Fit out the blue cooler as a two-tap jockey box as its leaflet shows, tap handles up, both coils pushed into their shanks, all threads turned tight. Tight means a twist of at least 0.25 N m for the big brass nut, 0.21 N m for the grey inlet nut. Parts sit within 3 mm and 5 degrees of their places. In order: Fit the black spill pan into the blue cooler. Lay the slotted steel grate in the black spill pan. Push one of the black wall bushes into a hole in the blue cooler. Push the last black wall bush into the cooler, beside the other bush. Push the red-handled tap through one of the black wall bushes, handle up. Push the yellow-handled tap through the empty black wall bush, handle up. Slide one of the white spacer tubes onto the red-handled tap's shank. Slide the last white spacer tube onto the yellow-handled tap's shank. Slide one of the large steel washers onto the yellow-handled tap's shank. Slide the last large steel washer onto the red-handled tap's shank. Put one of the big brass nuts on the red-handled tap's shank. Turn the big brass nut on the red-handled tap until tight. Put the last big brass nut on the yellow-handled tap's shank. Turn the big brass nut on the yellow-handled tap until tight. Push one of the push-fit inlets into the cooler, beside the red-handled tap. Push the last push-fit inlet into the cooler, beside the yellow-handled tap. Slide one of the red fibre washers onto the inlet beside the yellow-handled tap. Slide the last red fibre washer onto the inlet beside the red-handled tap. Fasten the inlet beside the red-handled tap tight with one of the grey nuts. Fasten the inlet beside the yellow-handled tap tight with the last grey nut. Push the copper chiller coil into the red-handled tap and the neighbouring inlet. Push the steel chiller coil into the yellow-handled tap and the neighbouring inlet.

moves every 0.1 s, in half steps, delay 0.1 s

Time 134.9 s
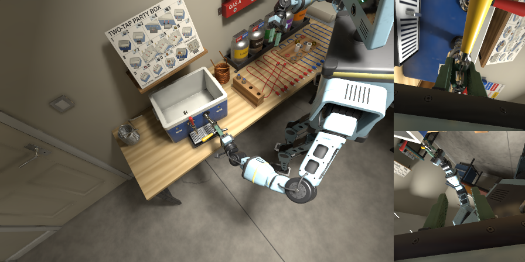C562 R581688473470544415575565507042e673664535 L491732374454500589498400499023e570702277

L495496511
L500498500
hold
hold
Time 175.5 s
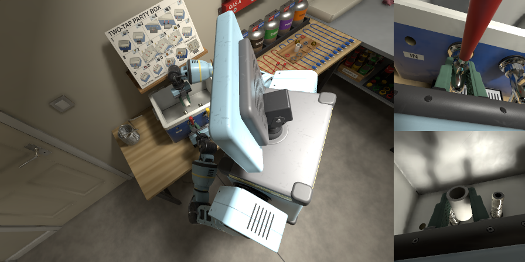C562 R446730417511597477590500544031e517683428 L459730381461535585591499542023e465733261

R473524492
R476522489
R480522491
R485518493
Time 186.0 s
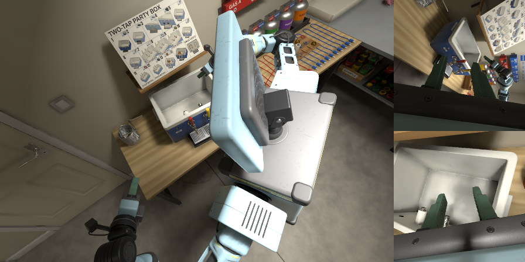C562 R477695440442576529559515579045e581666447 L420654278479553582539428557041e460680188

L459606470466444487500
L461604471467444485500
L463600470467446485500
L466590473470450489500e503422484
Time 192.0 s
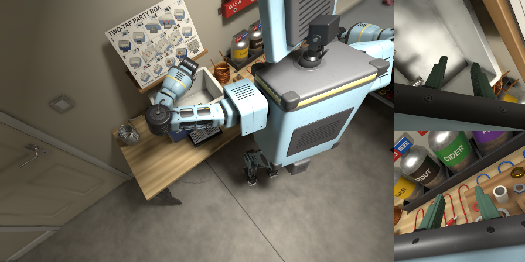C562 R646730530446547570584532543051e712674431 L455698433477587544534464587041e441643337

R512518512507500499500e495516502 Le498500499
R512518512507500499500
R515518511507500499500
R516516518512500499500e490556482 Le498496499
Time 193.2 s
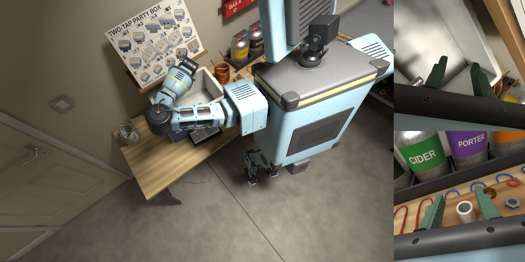C562 R654748547458526587590500543051e694714426 L455698433477586544534464587041e441643337

R496504498500500500500
hold
hold
R495524506
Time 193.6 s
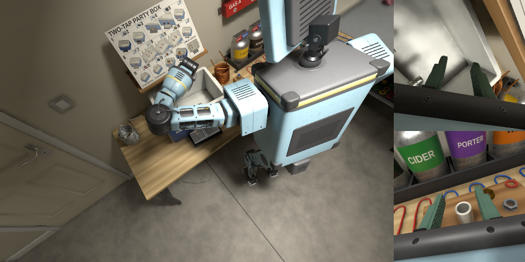C562 R654748546458526587590500543051e694715426 L455698433477587544534465587041e441643337

R493548510500500500497
R491554509
R494540508
R496532505
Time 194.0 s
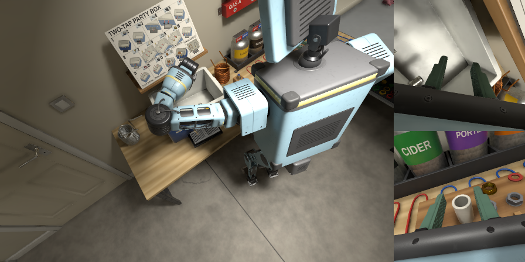C562 R652757549458526587590500543048e683724427 L455698433477587544534465587041e441643337

R497528503
R498516504
R499506502500500500497
hold
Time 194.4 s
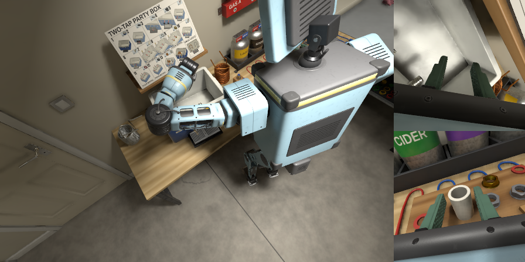C562 R652761549458526587590500543048e678726427 L455698433477587544534465587041e441643337

R501500498499500502460
R500500500499500502460
R500500500500500500467
hold
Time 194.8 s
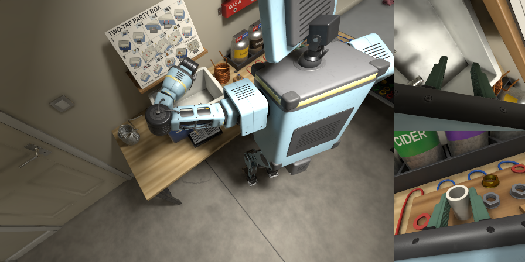C562 R652761549458526587590500543032e678726427 L455698433477587544534465587041e441643337

hold
hold
R500490500
R502478501
R502452501
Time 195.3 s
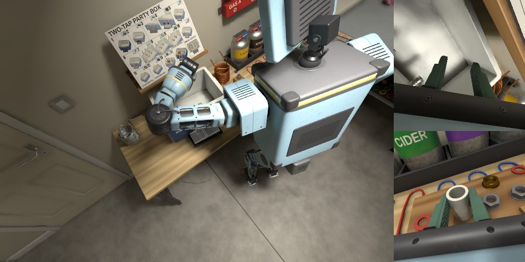C562 R652759549458526587590500543032e680725427 L455698433477587544534465587041e441643337

R499434497498500499500
R498442495
R492458494497500501500
R490468493496500500500
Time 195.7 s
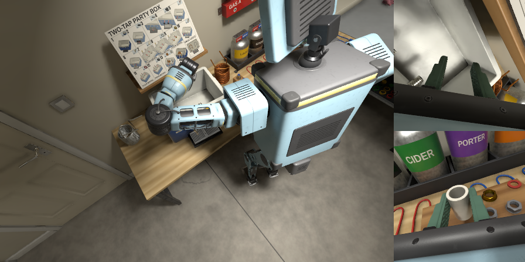C562 R651748548458527587590501543032e694712429 L455698433477587544534465587041e441643337

R493466492
R498470490496502500500
R499476488494502499500
R502474490494502499500
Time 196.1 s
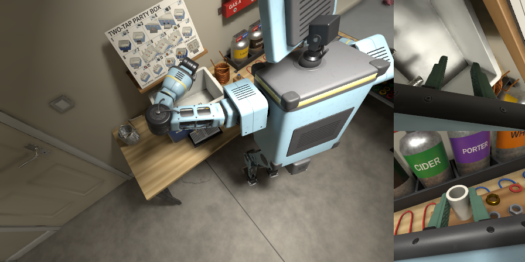C562 R651741546460531586591502541032e703693435 L455698433477587544534465587041e441643337

R496470489494502499500
R491456485494502499500
R491446481492502498500
R490442478489502499500
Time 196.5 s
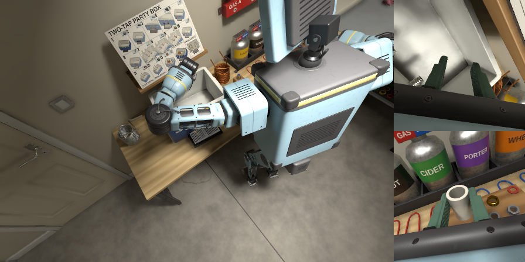C562 R649733543462534586592504539032e707680437 L455698433476587544534465587041e441643337

R490438478487504499500
R490434478487504499500
R489430475487504500500
R488426473485506500500
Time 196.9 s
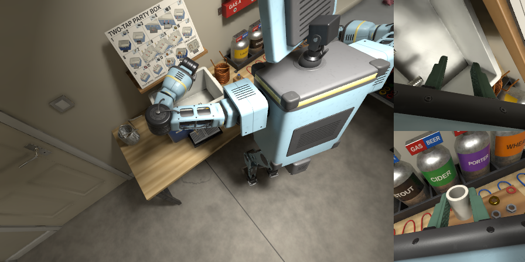C562 R647718538465542584593507536032e710667435 L455698433477587544534465587041e441643337

R487416470483506499500
R485410467483506499500
R482400463481506498500
R482392459480506500500
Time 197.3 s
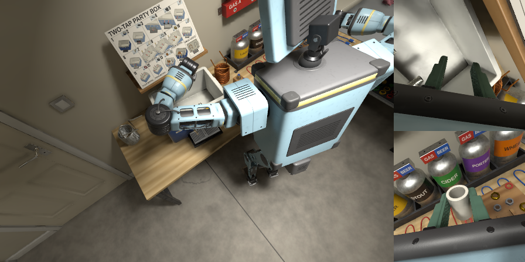C562 R644696529470554578595510530032e713661431 L455698433477587544534465587041e441643337

R480388458480506500500
R482388459480508500500
R485408467483506499500
R487432476487504499500
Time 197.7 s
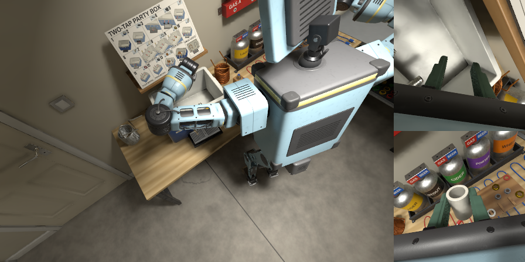C562 R640677522473563573596513525032e712656432 L455698433477587544534465587041e441643337

R493460490
R499484497497502501500
hold
hold
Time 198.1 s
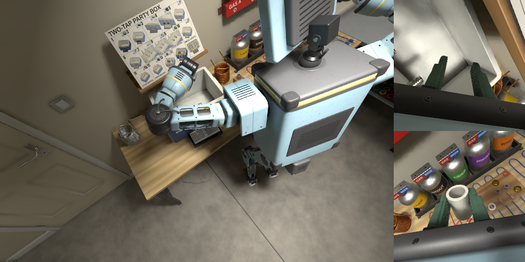C562 R640672520474566571596514523032e711655434 L455698433477587544534465587041e441643337

R499500502
B499502505
B497506515
B494511527
B491515539
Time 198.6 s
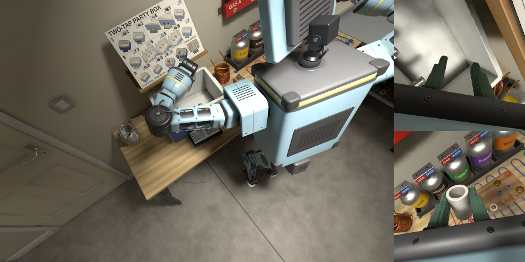C562 R634672521472566570596514525032e706655437 L452698428475587543531465588041e440643329

B488519549
B486523558
B485526565
B483527571
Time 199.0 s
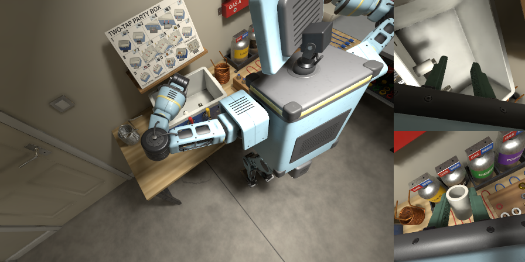C562 R603672519461566565591514540032e686655448 L437698399469587539517465592041e441643297

B482529575
B481530578
B481530579
B481529577
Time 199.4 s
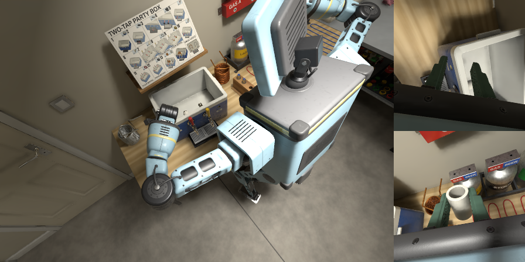C562 R558672508448566554579514559032e654655458 L424698353461587531496464593041e452643254

B482528574
B483527569
B485525563
B487521554
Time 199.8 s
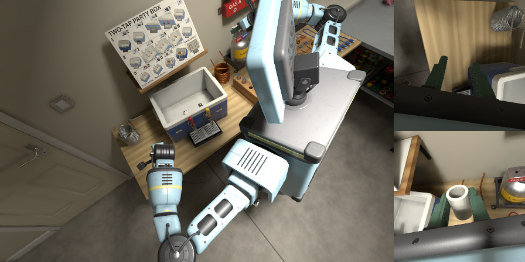C562 R519672488437566542564514575032e625655460 L422698308455586522476464590041e469643218

B489517546
B492514536
B495509524
B498505512
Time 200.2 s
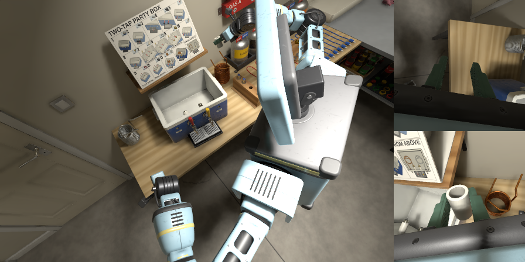C562 R499672472432566534554514583032e609655459 L425698281452586516465464586041e482643201

hold
hold
hold
hold
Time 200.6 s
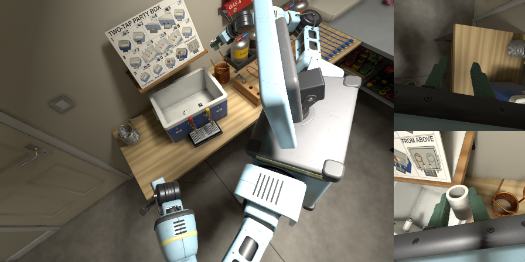C562 R497672471432566533553514583032e609655459 L425698279452587515464465586041e482643201

hold
hold
hold
hold
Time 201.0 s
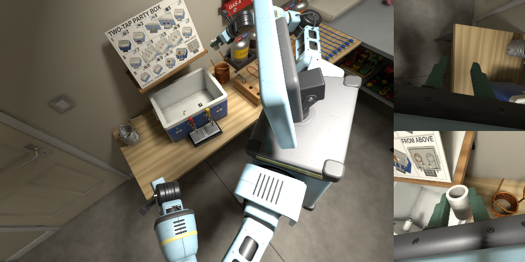C562 R497672471432566533553514583032e609655459 L425698279452587515464465586041e482643200

Le499510497
Le495528496
Le493536497
L499500502e493530497
L501500503e494522499
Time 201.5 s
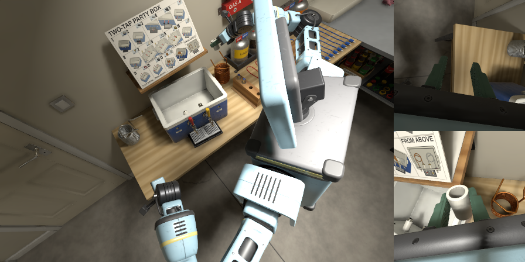C562 R497672471432566533553514583032e608655459 L425698279452586515463465586041e481649200

Le495520498
hold
Re501500498 Le498518499
L499500502
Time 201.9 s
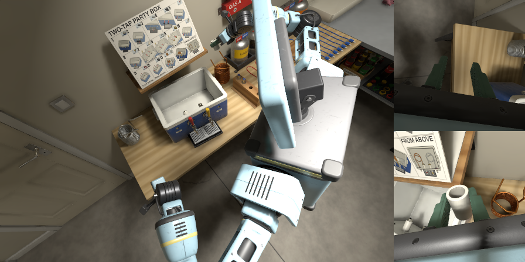C562 R497672471432566533553514583032e608655459 L425698279452586515463465586041e480653200

Le498516499
Re501500498 L499500502500502500500e498514499
Le500516500
L502502501
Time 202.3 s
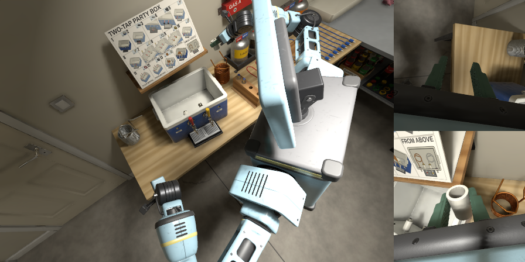C562 R497672471432566533553514583032e608655459 L425698279452587515464465586041e480655200

Re501500498 Le498510499
hold
L500502500501500498500
hold
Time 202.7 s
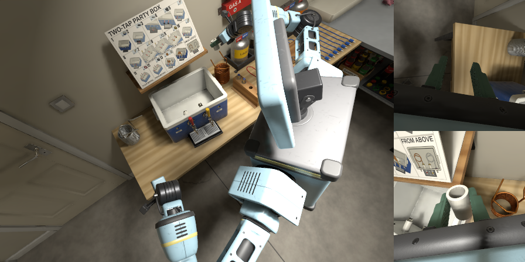C562 R497672471432566533553514583032e608655459 L425698279452587516464465586041e480656200

hold
hold
R491518476492504490500 L505496513512508499500
R483538450481510478500 L512492527524518496500
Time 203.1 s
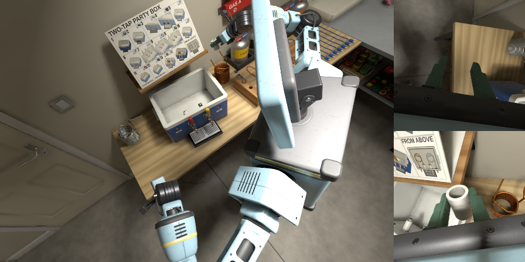C562 R496673469434568532555515582032e607654459 L426697281453586519465462586041e480657199

R474554427474514470500 L516488538532526493500
R472566412470516464500 L519484544539532491500
R481578408469516462500 L521480549544534491500
R495584410468516464500e418490498 L523478550544534491500
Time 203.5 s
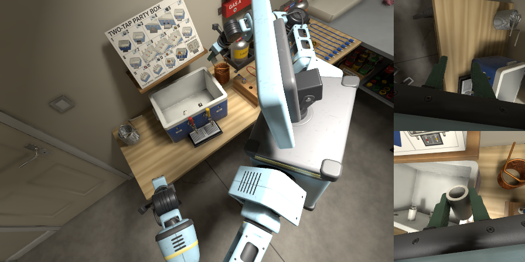C562 R491690449460589519569515571032e588650461 L431694291468577555482438577041e485663196

R504586414469516466500e434496496 L526476549544534491500
R509590418471516467500e434508494 L527476547544536491500
R499592425471516467500e427516491 L530474551545536492500
R482592434467516465500e416522486 L536478556545534492500
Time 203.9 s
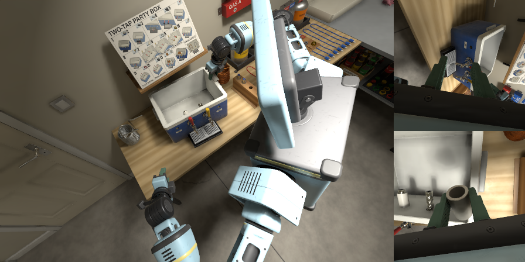C562 R492706434482598505579512560032e573651459 L436689300488559580494419559041e487665195

R460582453468518464500 L545478565544532496500
R443570470469518466500 L552480570542532499500
R457544483480512477500 L538488551529522500500
R483516494491504491500 L517496521
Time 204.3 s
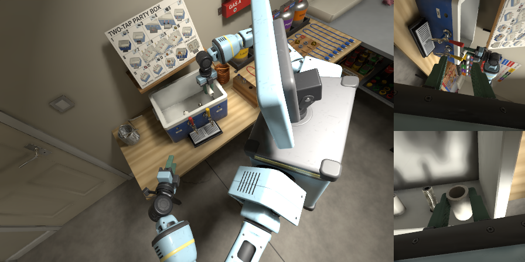C562 R482722426506598484588503548032e554658454 L445685314507534594502406534041e483662197

hold
hold
hold
hold
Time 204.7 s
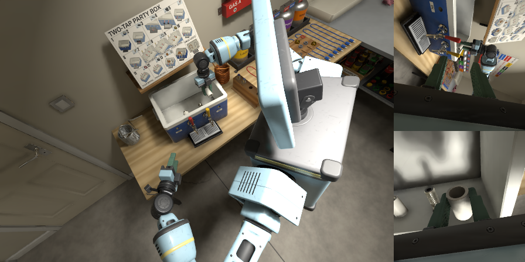C562 R483721426505598483587503548032e554658454 L446685313507534594503406534041e483662197

L499502502
R500500500 L503500503502500501500
R492508498497504497500 L520498523510506502500e492500507
R480518495492506490500 L540496547518512504500e478490519
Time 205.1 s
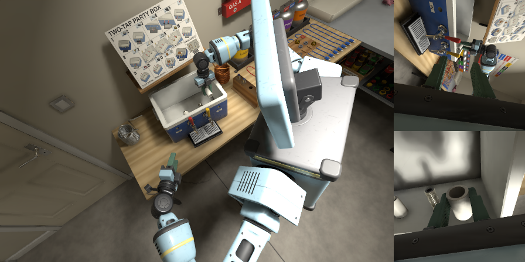C562 R482722426506598483588503547032e553658454 L447684315508531595504405531041e482662198

R476522495489506486500 L551496561521514503500e469488525
R479510497493504492500 L549490557516512503500e471498524
R493508497 L532496532507506503500e485512513
hold
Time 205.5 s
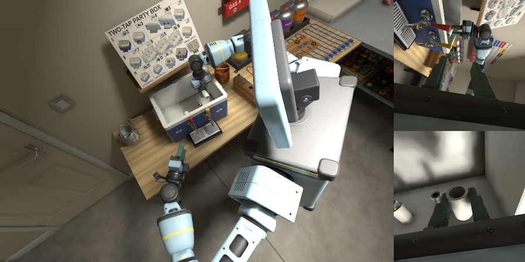C562 R478725425512597477590500545032e547661451 L456683326515522596509403521041e476661202

hold
hold
hold
hold
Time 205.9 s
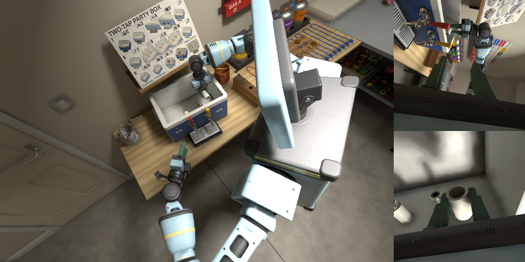C562 R478725425512597477589500545032e547661451 L456683326515522596509403521041e476662202

hold
R523462497500506500500 L500460500500500500503
R545426494500510500500 L500428500
R553410494500512500500e556454521 L503444499
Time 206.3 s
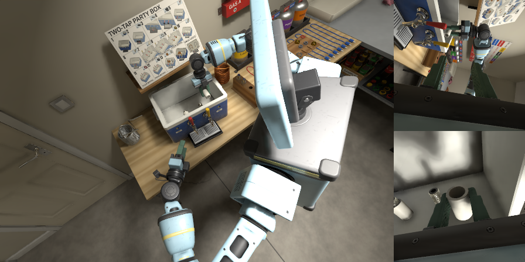C562 R483717425510597477591500541032e552657453 L456675326515522596509403521044e477660202

R552422493498510499500e550460516 L503484499
R530450496498506499500
R510486498
hold
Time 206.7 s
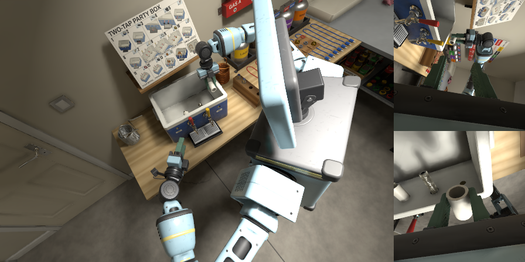C562 R490706424509597476593500537032e559652455 L456674325515522596509403521044e477659202

hold
hold
hold
B497498505
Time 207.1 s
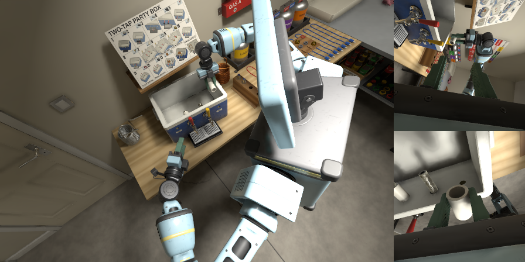C562 R490706424509596476593500537032e559652455 L456673325515522596509403521044e477659202

B491492519
B483485536
B478481546
L508496502 B479483543
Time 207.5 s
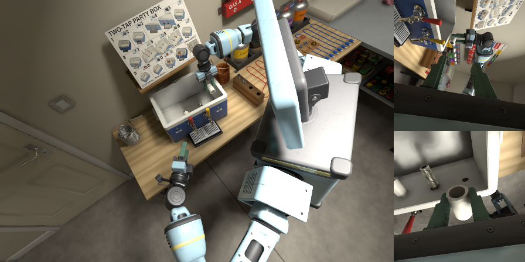C562 R488706418512596476589500545032e554652456 L464674318506522597507403521044e496659196

R502498501 B485488530
hold
hold
hold
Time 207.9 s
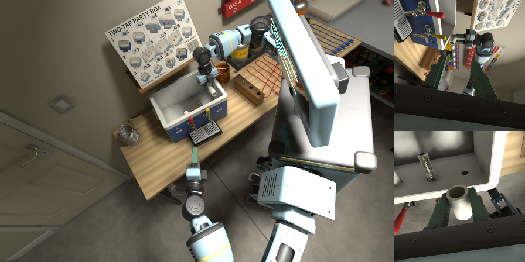C562 R488706415513596477587500550032e552652457 L469674313501522598506403522044e508659194

hold
hold
hold
hold
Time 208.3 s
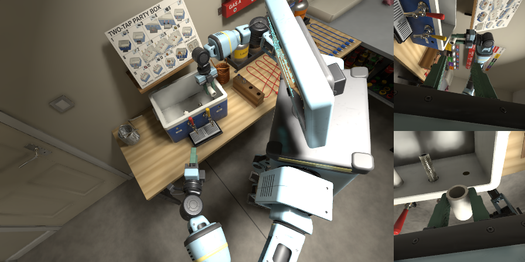C562 R488706415513597477587500549032e552652456 L469673313501522598506403522044e507659194

hold
hold
hold
hold
